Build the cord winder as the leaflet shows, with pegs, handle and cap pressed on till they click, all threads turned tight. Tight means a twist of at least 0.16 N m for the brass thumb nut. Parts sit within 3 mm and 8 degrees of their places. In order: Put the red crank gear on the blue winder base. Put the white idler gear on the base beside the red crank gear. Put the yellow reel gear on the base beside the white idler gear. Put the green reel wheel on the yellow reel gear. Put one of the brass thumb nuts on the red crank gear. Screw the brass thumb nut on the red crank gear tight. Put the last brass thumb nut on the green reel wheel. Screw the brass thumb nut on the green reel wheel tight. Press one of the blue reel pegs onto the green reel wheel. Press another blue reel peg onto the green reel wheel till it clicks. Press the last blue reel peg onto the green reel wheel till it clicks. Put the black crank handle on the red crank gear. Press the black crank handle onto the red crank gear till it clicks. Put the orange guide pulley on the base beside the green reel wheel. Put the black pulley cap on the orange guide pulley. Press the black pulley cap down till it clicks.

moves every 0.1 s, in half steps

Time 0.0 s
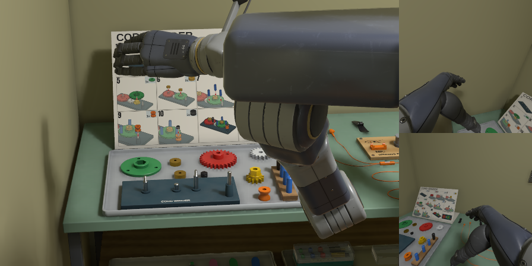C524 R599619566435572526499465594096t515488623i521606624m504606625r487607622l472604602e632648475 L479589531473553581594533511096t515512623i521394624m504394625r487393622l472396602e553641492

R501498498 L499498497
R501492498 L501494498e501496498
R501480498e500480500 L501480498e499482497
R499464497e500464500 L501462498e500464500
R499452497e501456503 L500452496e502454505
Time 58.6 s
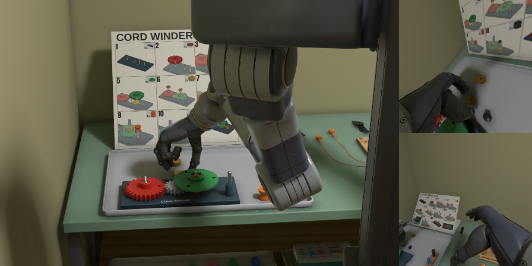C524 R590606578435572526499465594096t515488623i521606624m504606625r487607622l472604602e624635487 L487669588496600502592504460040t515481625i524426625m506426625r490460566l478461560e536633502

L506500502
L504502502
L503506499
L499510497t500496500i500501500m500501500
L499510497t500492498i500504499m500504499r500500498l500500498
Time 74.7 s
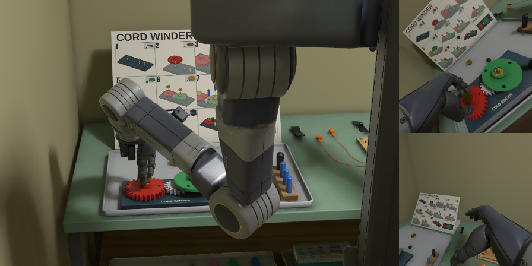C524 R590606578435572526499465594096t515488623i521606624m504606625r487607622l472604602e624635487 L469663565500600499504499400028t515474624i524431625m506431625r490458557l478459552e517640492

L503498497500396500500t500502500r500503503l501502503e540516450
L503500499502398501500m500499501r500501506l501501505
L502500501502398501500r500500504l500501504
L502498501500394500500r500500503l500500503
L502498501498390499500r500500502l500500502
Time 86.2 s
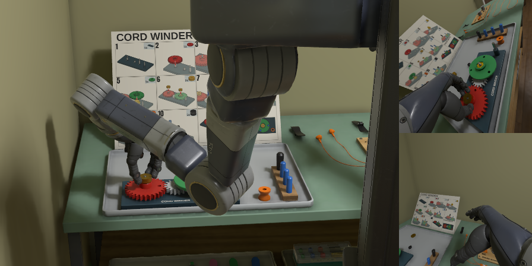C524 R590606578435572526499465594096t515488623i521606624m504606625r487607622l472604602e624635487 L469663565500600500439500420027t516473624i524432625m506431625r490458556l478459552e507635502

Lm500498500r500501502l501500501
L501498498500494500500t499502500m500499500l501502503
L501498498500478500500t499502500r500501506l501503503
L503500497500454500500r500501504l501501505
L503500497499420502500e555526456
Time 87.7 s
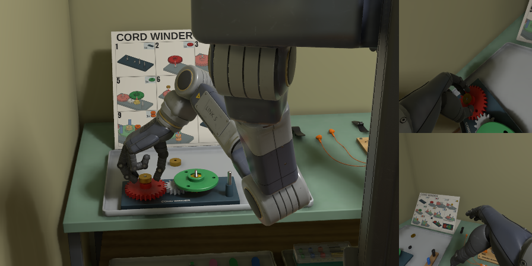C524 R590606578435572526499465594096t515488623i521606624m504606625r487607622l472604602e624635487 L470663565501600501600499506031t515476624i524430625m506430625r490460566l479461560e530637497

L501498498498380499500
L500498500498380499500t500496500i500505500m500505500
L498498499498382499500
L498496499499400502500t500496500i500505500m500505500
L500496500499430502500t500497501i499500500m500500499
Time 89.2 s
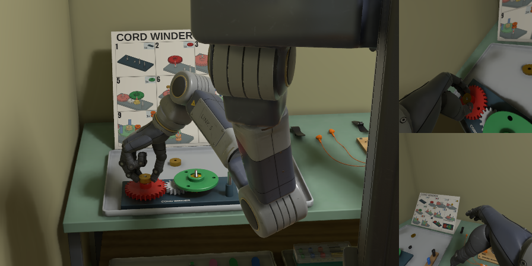C524 R590606578435572526499465594096t515488623i521606624m504606625r487607622l472604602e624635487 L469664565500600499591499460020t516470623i523435625m506435625r490460559l479460554e528640491

L500498496502610501500r500499498l500499498
L500498496500606500500e465512470
L500498496501604498500
L499498497501604498500t498489497r499499499l500499499
L499498497503604499500
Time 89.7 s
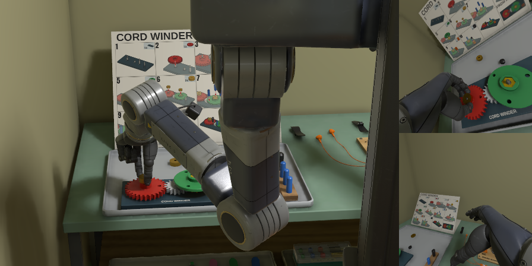C524 R590606578435572526499465594096t515488623i521606624m504606625r487607622l472604602e624635487 L469664565500600499516499401020t516470623i523435625m506435625r490459557l478459552e520642486

L499498497503608499500
L497498497501612498500t499490497i500506498m500506498r500499499
L497496497501592498500t500496499i500502499m500502499
L497496497502560501500t501500500i500499500m500499500r500501500
L499496497502518501500t500502500i499498500m500498500r500501501
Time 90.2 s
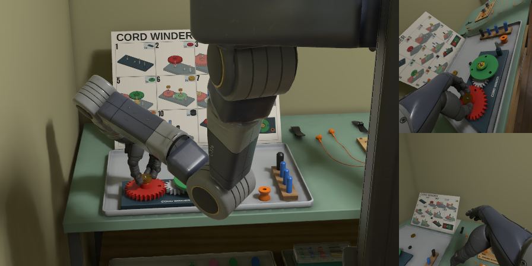C524 R590606578435572526499465594096t515488623i521606624m504606625r487607622l472604602e624635487 L469664565500600500443500418023t516471624i524434625m506434625r490459556l478458551e508636501

L501496498500478500500t499503500i499497500m500497500
L503498497498436499500t499503500
L503500497500402500500
L503500497499390502500i500499500m500499500r500500501l500501501
L503498499499394502500t500501500m500499500r500500503l501502503
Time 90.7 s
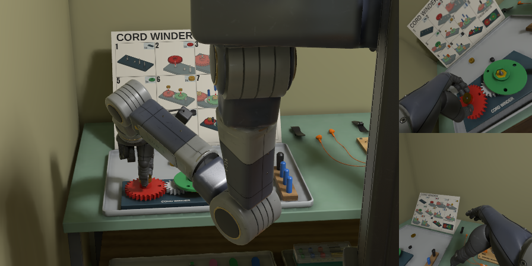C524 R590606578435572526499465594096t515488623i521606624m504606625r487607622l472604602e624635487 L469664564500600499513499401028t515475624i523431625m506431625r490459557l478459552e517641489

L503498499502396501500t500501500m500499500r500500504l500501502
L503498499502398501500r500500504
L502498501500396500500t500502500i501499500r500500504l500500502e529496508
L502498501500392500500
L502498501500388500500r500500502
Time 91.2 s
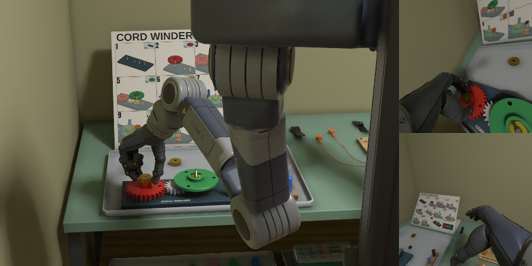C524 R590606578435572526499465594096t515488623i521606624m504606625r487607622l472604602e624635487 L469663565501600500590499456031t515476624i524430625m506430625r490459563l478460555e525642486

L500498500500384500500t500500501r500500502l500500502
L502500501498382499500t500500501r500500502
L502500501498382499500
L501498498498382499500t500495500i500504500m500505500r500500501l501501503
L499496497498382499500t500494500
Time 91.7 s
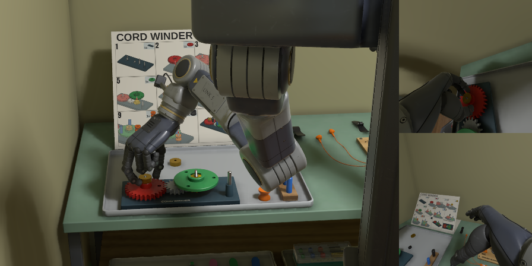C524 R590606578435572526499465594096t515488623i521606624m504606625r487607622l472604602e624635487 L470664565501600500580499560027t515474625i524432625m506432625r490459566l478461559e530628511

L498496499500388500500i500504500m500505500
L498496499499416502500t500499500m500501500
L501496498500452500500t501495499i499502500m500503499l500500499
L503498499500496500500t501489497i499504499m500506498r500500497l500500497
L503498497500534500500l501500497
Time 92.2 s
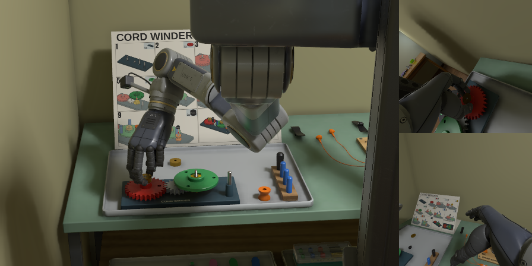C524 R590606578435572526499465594096t515488623i521606624m504606625r487607622l472604602e624635486 L469663566500600500546500589021t515470624i524434625m506434626r490459564l479461558e524616525

L502500496500574500500t501489497i499505499m500507498r500500497
L502500496501604498500r500500497l501499498e540572419
L502498496500616500500l500500498
L502498496500618500500t499489497i499506499r500500497l500500498
L502500496500618500500t499487496i499507498m500507497r500500497l500500498
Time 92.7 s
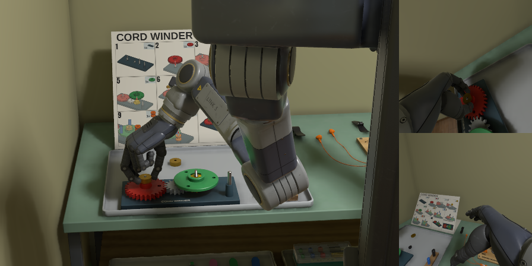C524 R590606578435572526499465594096t515488623i521606624m504606625r487607622l472604602e624635487 L470663565501600500599499511020t516470624i523435625m506435626r490460560l479461554e530634503

L500500496500618500500t499485496m500508497l500499498
L500498496500616500500r500499497l500499498
L500498496501612498500l500499498
L500500496501608498500t498486495
L499500497503604499500t498486496r499499499l500499499
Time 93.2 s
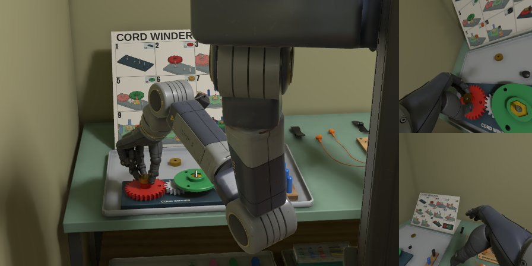C524 R590606578435572526499465594096t515488623i521606624m504606625r487607622l472604602e624635487 L470664565500600499558499419020t516470624i523435625m506435625r490459557l478459551e523642484

L499500497500602500500
L497498497500602500500
L497500497501606498500r500499499
L499500497501612498500
L498498499501602498500t499492498i500504499m500504499
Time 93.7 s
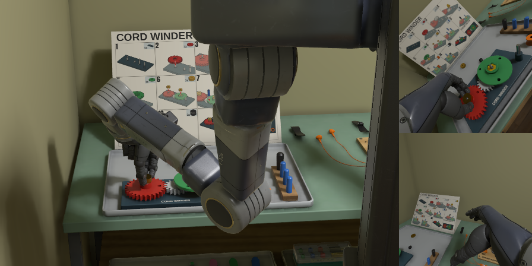C524 R590606578435572526499465594096t515488623i521606624m504606625r487607622l472604602e624635487 L469664565499600500465499406020t518470624i523435625m506436625r490457556l478458551e513639495

L499498497501574498500t498499500i500501500m501500500r500501500
L502496496500544500500t497501500i500499500m500497500
L502496496500520500500t496502500i500498500m500496500
Lt498503500i500497500m500496500
Lt499503500i500497500m500496500
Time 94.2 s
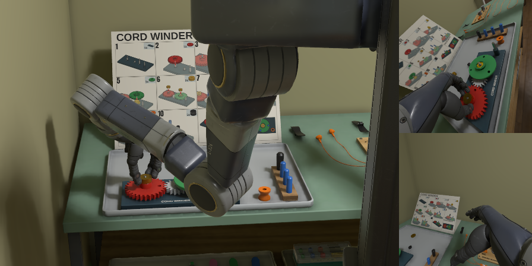C524 R590606578435572526499465594096t515488623i521606624m504606625r487607622l472604602e624635487 L469663565500600500440500420027t515473625i524431626m506431625r490459556l478458551e506635502

L501500498t500504500m500498500r500500502l500501501
Li500500499r500501504
Li500501500r500499505l501502505
Li500500501r500501506l501501504
L503500499i500500501l501502504
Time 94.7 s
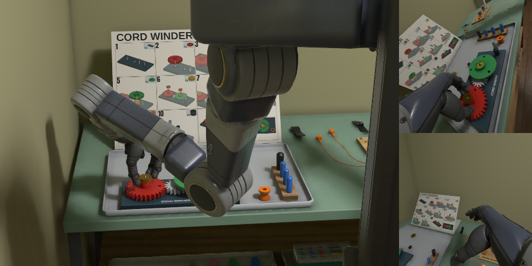C524 R590606578435572526499465594096t515488623i521606624m504606625r487607622l472604602e624635487 L469664565500600500440500420032t515477625i524430626m506429625r490459563l479461556e506635502

Lr500502503l501501503
Lr500500502
Lr500500502
L502498496500498500500l500500501
L502496496500480500500e517504496
L501498498500458500500l500500501
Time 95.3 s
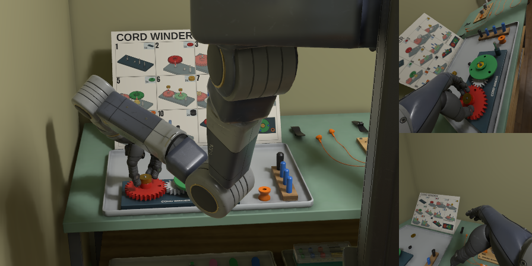C524 R590606578435572526499465594096t515488623i521606624m504606625r487607622l472604602e624635487 L469664565500600500445500417032t515477625i524430626m506429625r490460566l479462559e508636501

L503498497500432500500l500499501
L503498497499412502500t500496500i500504500m500504500
L503498497502420501500t500493499i500505499m500503499
L503498499502440501500t500497500m500502500
L501498498500466500500t500495500m500505500
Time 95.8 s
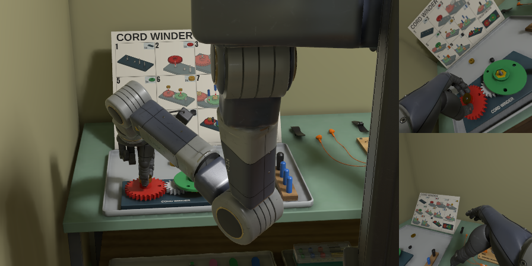C524 R590606578435572526499465594096t515488623i521606624m504606625r487607622l472604602e624635487 L469664565500600500507500400024t515472624i524434626m506432625r490460566l479461559e518641489

Lt500501500i500501500m500504500
Lt500499500m500501500
Lt501487496i499507498m500505497r500500499l500500499
Lt502473491i498513496m499511495r500500497l500500497
Lt504465485i498517494m499516493l501500497
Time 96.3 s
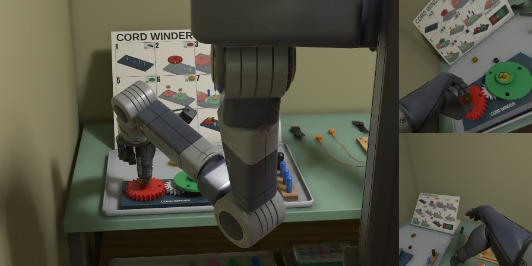C524 R590606578435572526499465594096t515488623i521606624m504606625r487607622l472604602e624635487 L469664565500600500512500401020t516470624i524435625m506434625r490460564l478461558e519642488

L501498498500506500500t503467486r500500497
L500498500500514500500i497518494m500516494r500500497l501499498
L500498500500528500500l501500498
L500498500500540500500r500500497l500500498
L499498497500548500500m500515493r500500497l500500498
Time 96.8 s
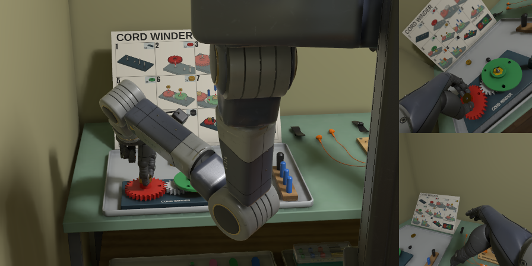C524 R590606578435572526499465594096t515488623i521606624m504606625r487607622l472604602e624635487 L469664565500600499489499401018t520469624i524436625m506436625r490460560l479460554e517640491

L499498497500554500500
L501498498500552500500t496468486r500499498l500499498
L503498499500548500500
L503498497500536500500t494468486i498519493m500512495r500499498
L503498497500524500500
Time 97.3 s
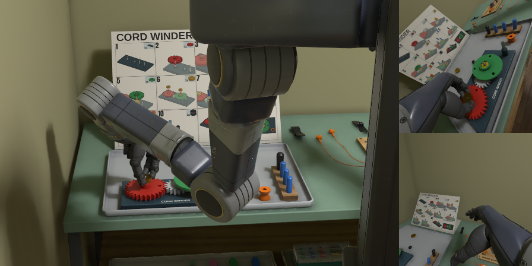C524 R590606578435572526499465594096t515488623i521606624m504606625r487607622l472604602e624635487 L469664565500600500450499413017t522469624i524435625m506438624r491459557l479459552e509636500

L504498495500514500500t492468485r499499499l500499499
hold
Lt491469486i497518493m500511495r499498499
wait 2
Lt490469486
hold
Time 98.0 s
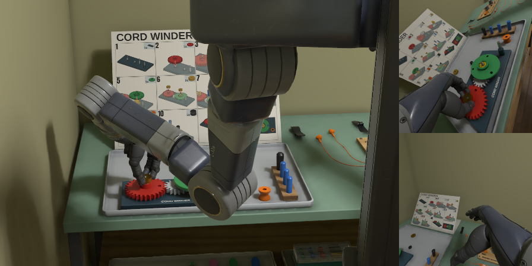C524 R590606578435572526499465594096t515488623i521606624m504606625r487607622l472604602e624635486 L469664565500600500447500415017t520468624i523435625m505437624r490457556l478458551e508636500

hold
Lt494482494i499511497m501507497
Lt500498500i500501500m500501500
Lt501501500i500499500m500499500
L503498497t501502500i500498500m500498500
Lt500503500i500497500m500497500
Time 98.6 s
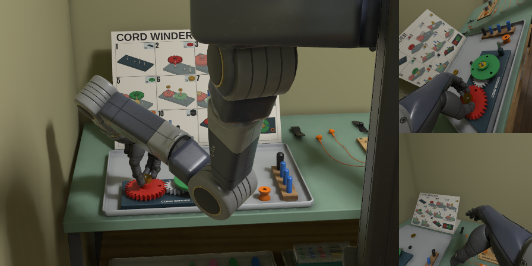C524 R590606578435572526499465594096t515488623i521606624m504606625r487607622l472604602e624635487 L469664565500600500447500415023t521471624i524432626m505434625r490457556l478458551e508636500

Lt499506500i500495500m500495500r500501502l500501501
Lt497505500i500497500m501494500r500501504l501502503
Lt496503500i500499500m501496501l501502505
Lt496501500i500501500m501499501r500501506l500500504
Ll500500502
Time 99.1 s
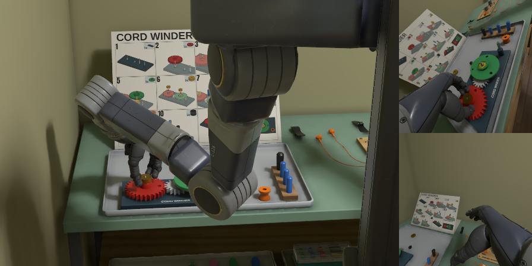C524 R590606578435572526499465594096t515488623i521606624m504606625r487607622l472604602e624635487 L469664565500600499447499415032t516476625i524429626m506429626r490459562l478460556e508636500

L501498498502492501500m500501500r500501505l500500502
L501498498502478501500t499500500r500500502
L502498496500460500500r500500502l500500502
L503498497500442500500
L503498497500438500500t500497500i500502500m500502500l501501502e539516464
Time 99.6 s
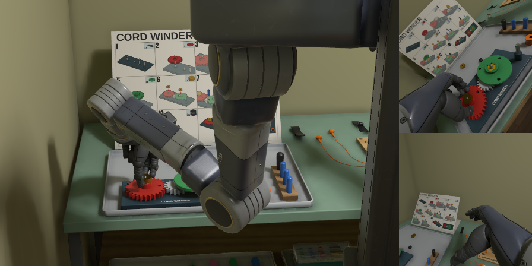C524 R590606578435572526499465594096t515488623i521606624m504606625r487607622l472604602e624635487 L469664565500600500479500402032t515477625i524430626m506429626r490460566l478460558e513639495

L503498499500450500500t501487497i499507499m500507498r500500499l501500500
L501498498500466500500t500495500i500506500m500506500r500500501l501500501
L501498498500484500500t499500500i500505500m500505500r500500501
Lt500496499i500502499m500502499r501500500
L499500497t502481494i499507497m500508496r500500497l500500498
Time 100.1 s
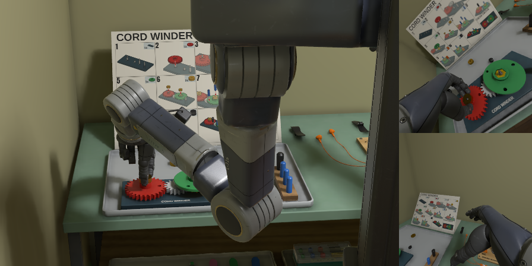C524 R590606578435572526499465594096t515488623i521606624m504606625r487607622l472604602e624635486 L469664565500600500500500400022t515472624i524435625m506434625r490460566l479461559e518641491

Lt504469488i498513495m500513494
Lt504468486i498515495m499514493r500500497l501500497
L501498498502502501500t503468487i498516495m499515494r500500497l501499498
L501498498502508501500t503469487m499515494r500500497l501499498
L500498500500518500500r500500497l500500498
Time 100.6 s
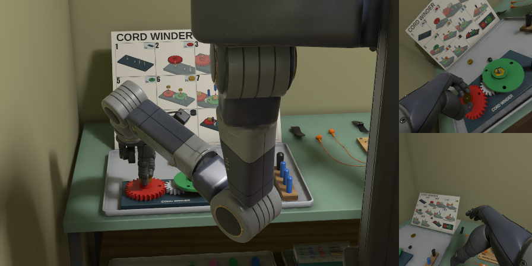C524 R590606578435572526499465594096t515488623i521606624m504606625r487607622l472604602e624635486 L469664565500600500495500400019t517469624i524435625m505436624r490460561l479460555e517641490

L500498500500528500500i497517494r500500497l500500498
L501498498500536500500
L501498498500542500500t500469486r500499497l500499498
L501498498500544500500
L501498498500540500500
